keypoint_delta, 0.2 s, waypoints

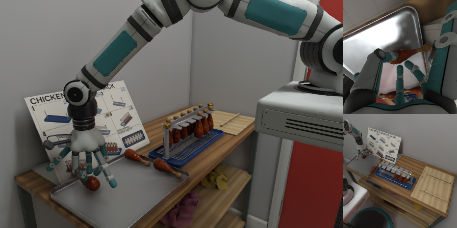R -240 397 644, 1 100 0, 34 0 94, 24, tips 0 -20 147, 113 -37 129, 12 16 146, -12 17 146, -108 -35 134. Base. Camera 1234, 1 30 95, 100 -2 0

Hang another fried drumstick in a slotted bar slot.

R499499500503501507499501495t500505500i500500500m498497500r501497500l495498496 B500500500
